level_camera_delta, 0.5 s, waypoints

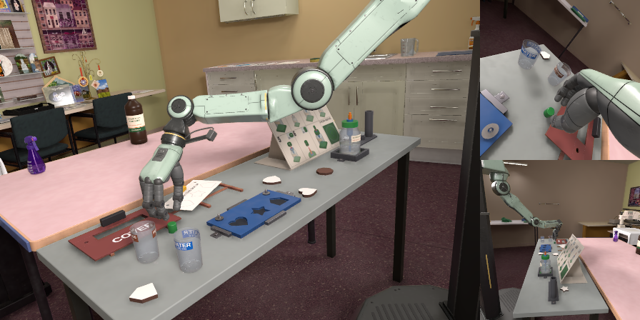R -219 396 871, 0 100 0, -53 0 -85, 34, tips 20 30 149, 31 82 150, 8 83 150, -13 48 79. Base. Camera 458, -3 31 95, 100 9 0

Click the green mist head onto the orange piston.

R502542497500500500499t500500500i500500500m500500500r500500500 B500500500
